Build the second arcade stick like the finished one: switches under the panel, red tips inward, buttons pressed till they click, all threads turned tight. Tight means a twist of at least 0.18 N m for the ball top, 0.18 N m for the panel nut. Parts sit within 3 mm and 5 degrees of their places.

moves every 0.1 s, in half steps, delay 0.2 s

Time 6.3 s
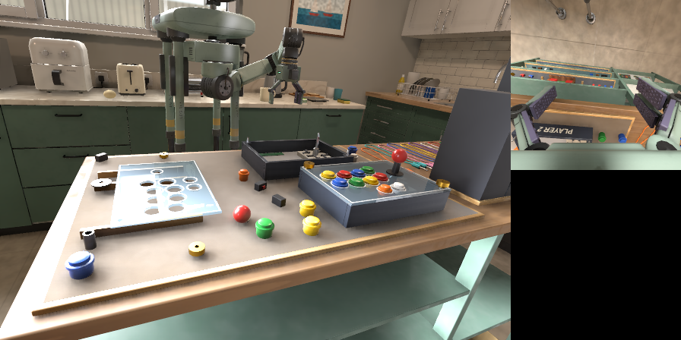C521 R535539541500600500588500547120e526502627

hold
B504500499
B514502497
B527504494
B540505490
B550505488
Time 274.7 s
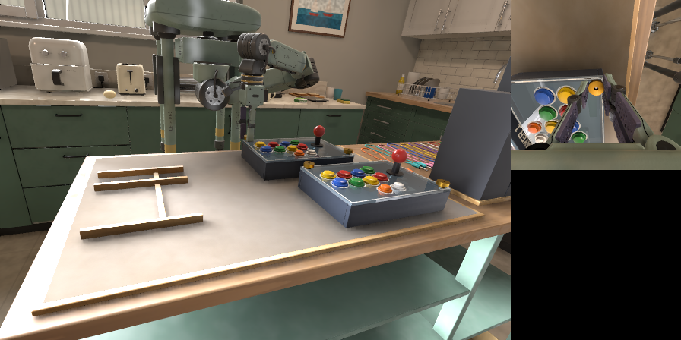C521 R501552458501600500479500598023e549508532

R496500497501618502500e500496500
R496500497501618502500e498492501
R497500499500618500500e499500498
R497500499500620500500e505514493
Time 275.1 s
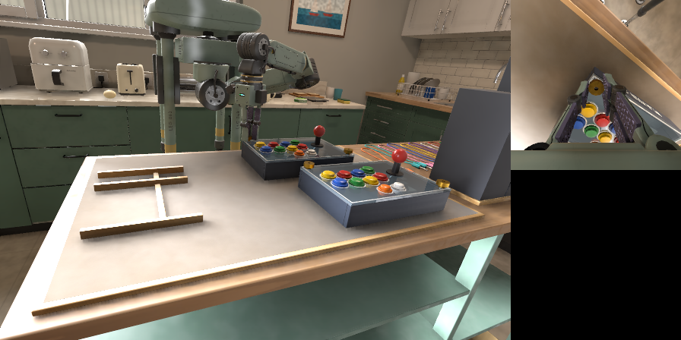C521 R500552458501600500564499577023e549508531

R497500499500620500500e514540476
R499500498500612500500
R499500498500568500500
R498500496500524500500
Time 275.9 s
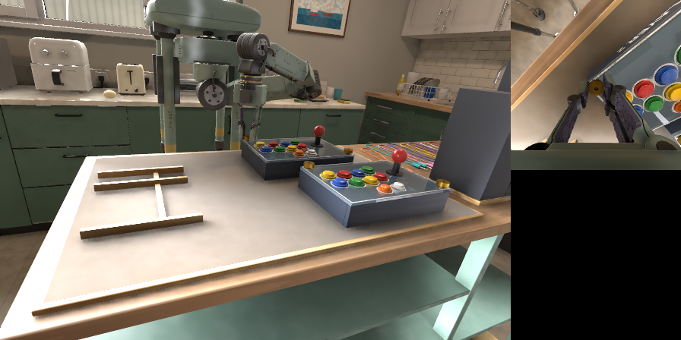C521 R500552458501600500595499469023e553518526

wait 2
R499500498500470500510e486448528
R498500496500438500509e476420540
R499498498500408500500
R502498499498390501500
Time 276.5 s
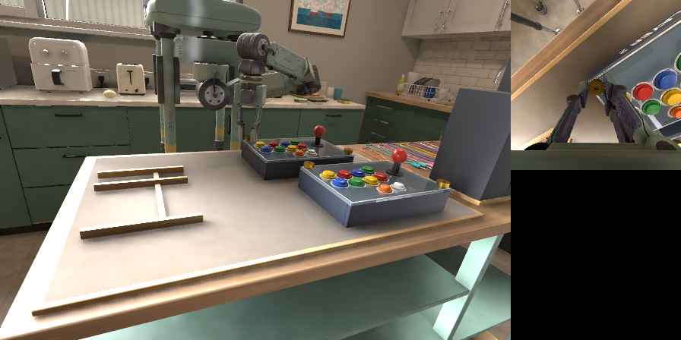C521 R500552458501600500599499483027e551514528

R503500501498386501500
R500500500500384500500e474448523
R500500500500380500500e489478508
R502500499498382501500e499502503
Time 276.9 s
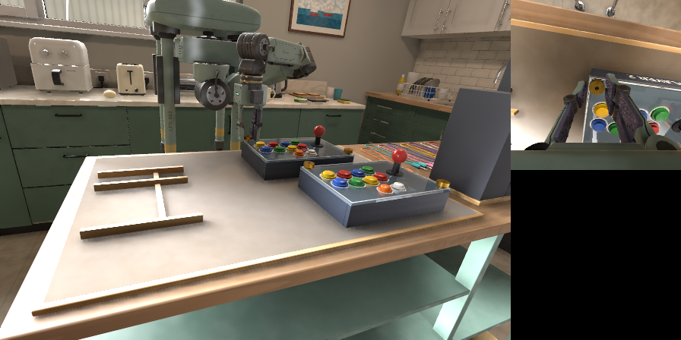C521 R500552457501600500580499560032e545498535

R500500500498384501500e503508501
R501500502500384500500e496494505
R501500502500382500500e494492506
R500500500500380500500e500500500
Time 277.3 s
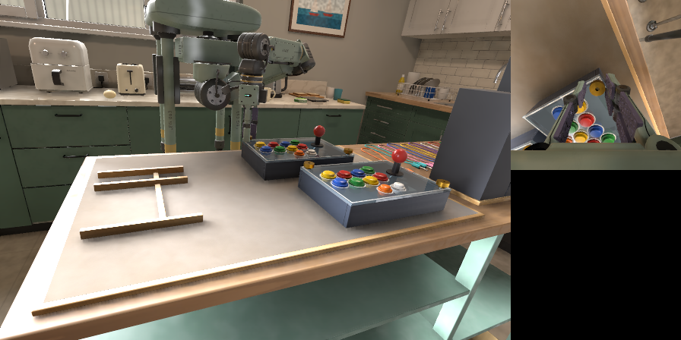C521 R500552457500600500504500600032e544496536

R500500500500382500500e504506498
R500500500500384500500e504506498
R500500500500384500500e502504499
R500500500500384500500e496492505
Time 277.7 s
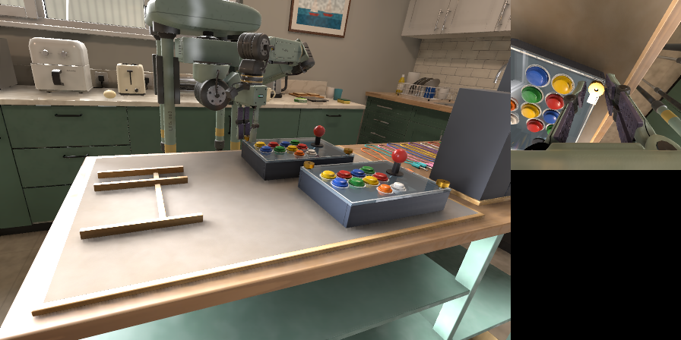C521 R500552458500600500424500565032e543495537

R498500501500382500500e496492505
R498500501500380500500e500500500
R500500500500382500500e504504498
R500500500500382500500e504504498
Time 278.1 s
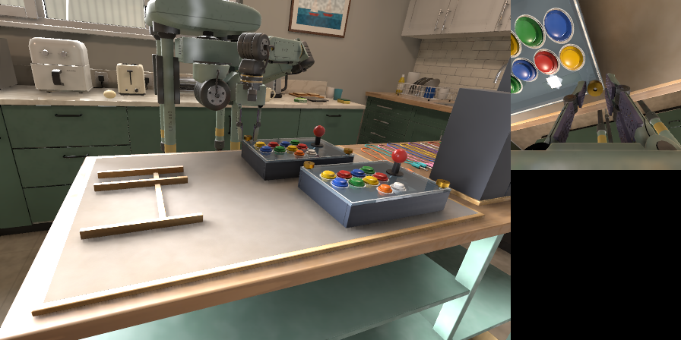C521 R500552458500600500402500483032e543495537

R498500501500382500500e502504499
R500500500500382500500e500502500
R500500500500382500500e499500498
R500500500500380500500e497496499
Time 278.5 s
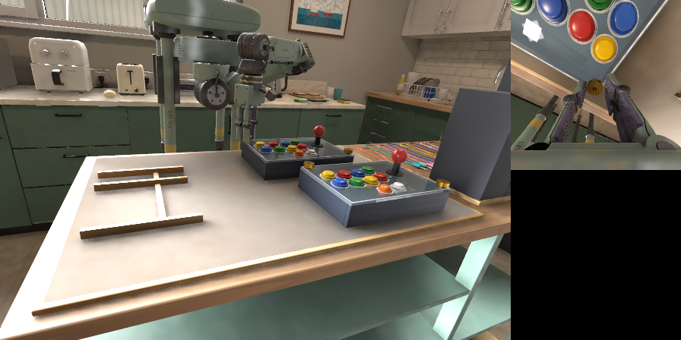C521 R500552458500600500452500412032e543495537

R499500498500382500500e492486502
R499500498500390500500e489480504
R500500500500430500500
hold
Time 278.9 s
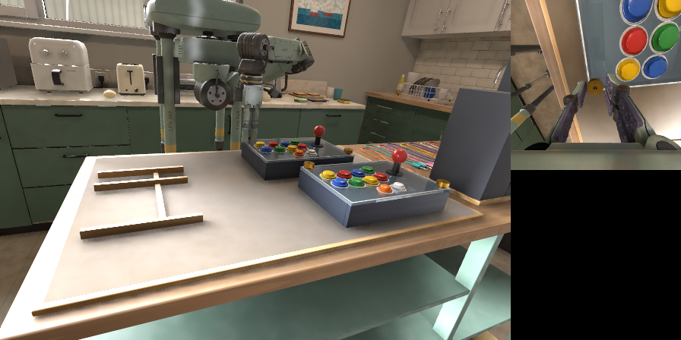C521 R500552457500600500538500407032e543494537

R500500500500496500500
hold
hold
R500500500500528500486e514522492
R500500500500558500500
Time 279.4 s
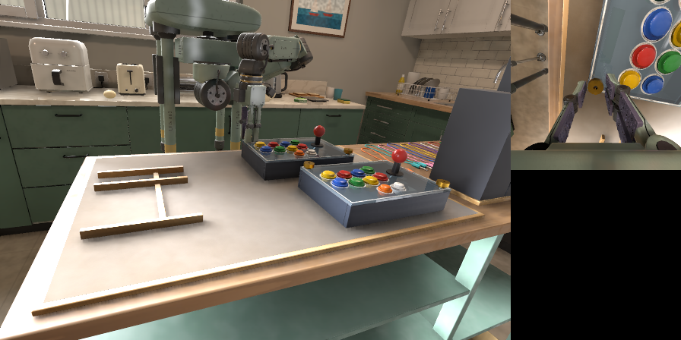C521 R500552457500600500556500417032e541491538

R501500502500586500500
R502500499500608500500e536572469
R502500499500616500500
R501500497500618500492e516536480
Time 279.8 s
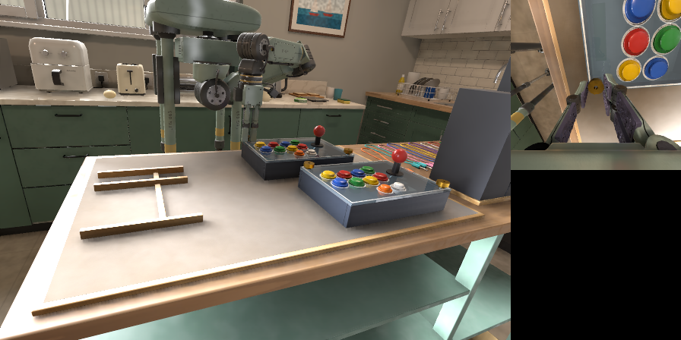C521 R500552458500600500520500402025e545499536

R501500497499620498504e503504496
R500500496498620501500e500500500
R500500496498618501500e500502500
R500500496498620501500e499500503
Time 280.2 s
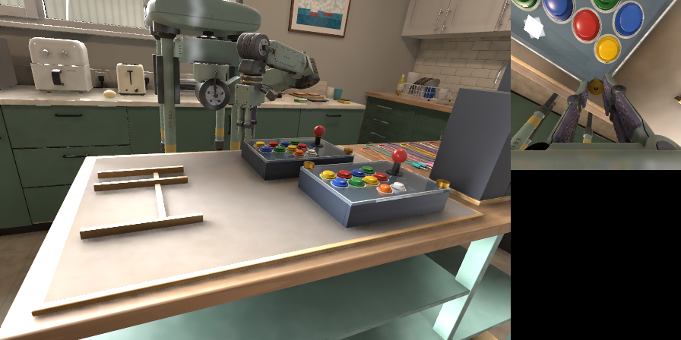C521 R500552458501600501437501423023e549508531

R498500496498620501500e501506497
R498500496498620501500e500504500
R498500496499618503500e497496504
R498500496500618500500e498494501
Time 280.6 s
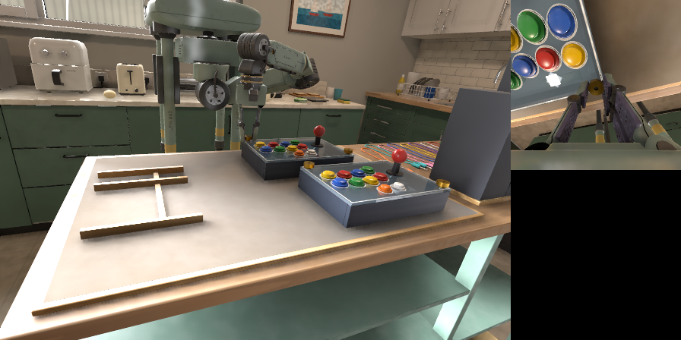C521 R501552458501600500401501512023e549508531

R498500496500618500500e498492501
R498500496500620500500e503504496
R496500497501616502500e503504496
R496500497501620502500e499496498
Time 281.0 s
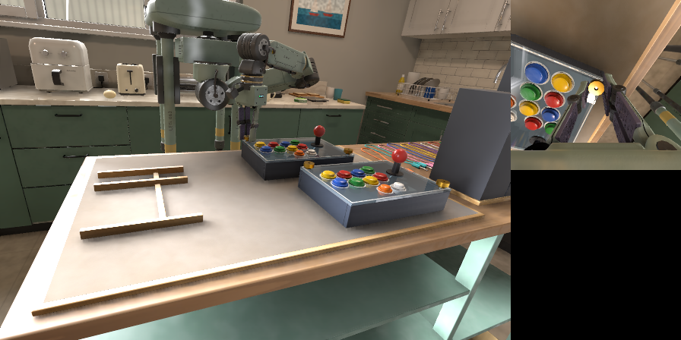C521 R501552458501600500438500579023e549507532

R496500497499618503500e500502500
R496500497498618501500e500502500
R496500497500618500500e501498497
R496500497500618500500e499496498
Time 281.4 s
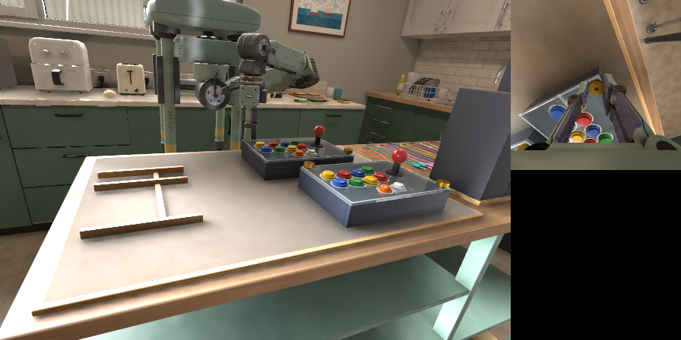C521 R500552458500600500533500595023e549508531

R498500496500618500500e500498500
R499500498501620502500e504510495
R499500498500618500500e505514493
R498500496500610500500e511528483
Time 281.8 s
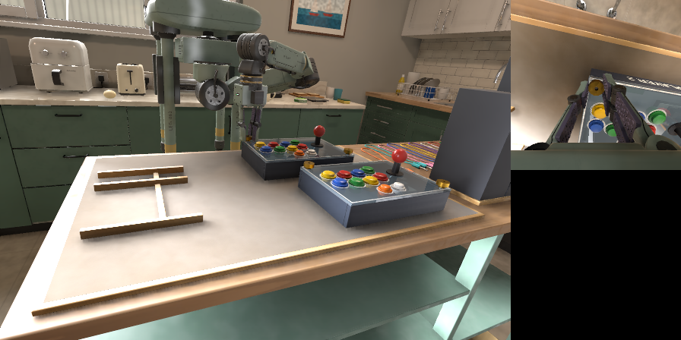C521 R500552458501600500590499545023e549508531

R498500496500568500500
R498500496498524501500
hold
hold
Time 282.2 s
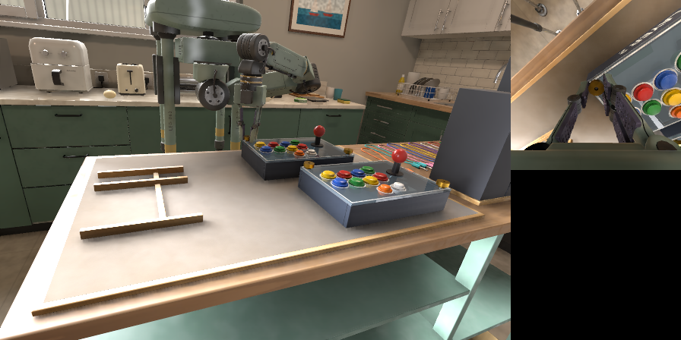C521 R500552458501600501596500473023e551513528

R500500500500500500500
hold
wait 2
R499500498500470500510
R498500496500436500509
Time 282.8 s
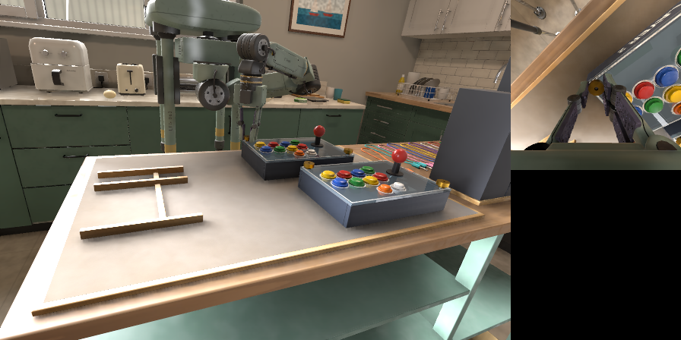C521 R500552458501600500596500471023e551513528

R499498498500408500500e479442528
R502498499498392501500
R502500499498384501500e463426536
R500500500500382500500e475450521
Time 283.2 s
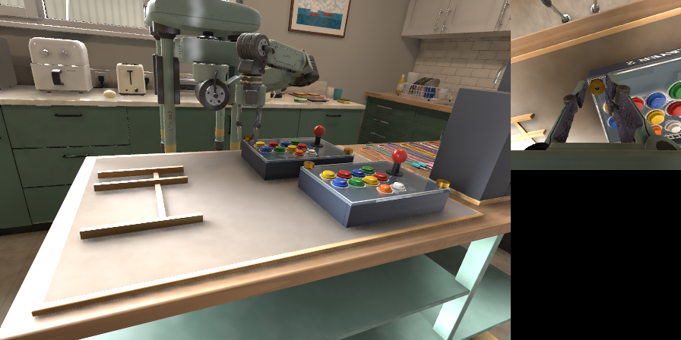C521 R500552457500600500594500533032e547502534

R500500500500382500500e492486507
R502500499498382501500e501506502
R501500502500382500500e496494505
R499500503500382500500e496494505
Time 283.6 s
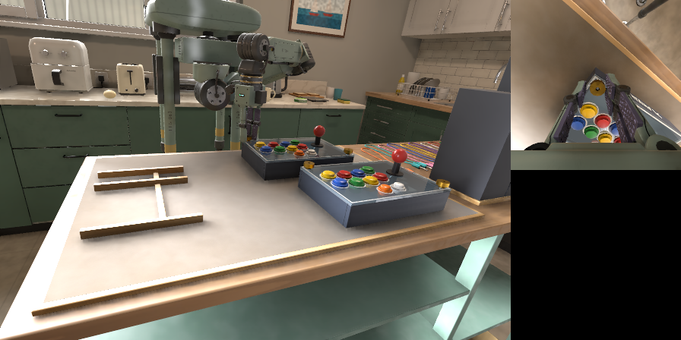C521 R500552457500600500533500594032e544496536

R500500500500382500500e499500503
R502500499500382500500e504506498
R500500500500382500500e504506498
R498500501500384500500e497496504
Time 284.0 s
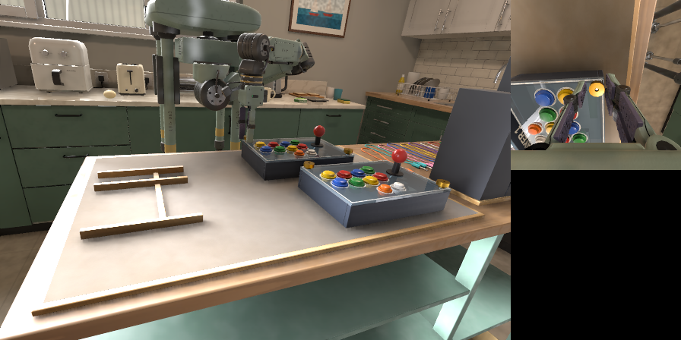C521 R500552457500600500457500590032e543495537

R499500503500382500500e494492506
R501500502500382500500e499500503
R500500500500382500500e502502499
R500500500500380500500e503504496
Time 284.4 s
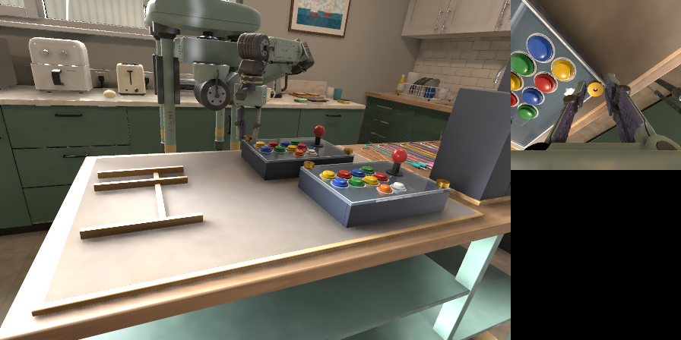C521 R500552458500600500403500524032e543495537

R500500500500384500500e503506496
R500500500500384500500e503506496
R499500498500382500500e496492500
R497498499500380500500e494488501
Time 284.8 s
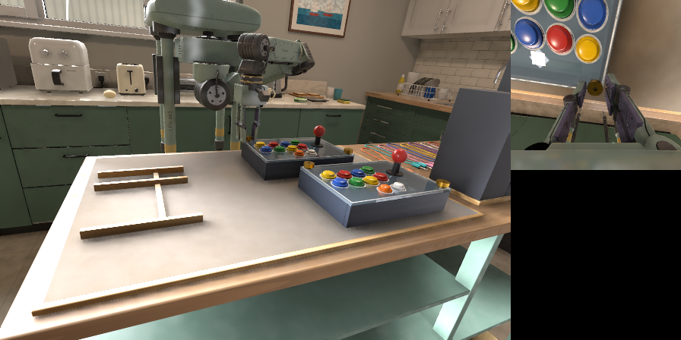C521 R500552458500600500420500440032e543496537

R498498501500382500500e498496501
R500500500500382500500e504506498
R502502499500380500500e497496499
R499500498500388500500e492486502
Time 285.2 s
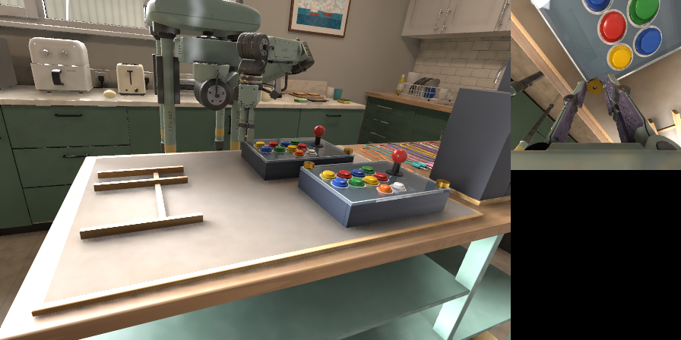C521 R500552458500600500497500400032e543494537

R500498500500432500500
R500500500500476500500
hold
hold
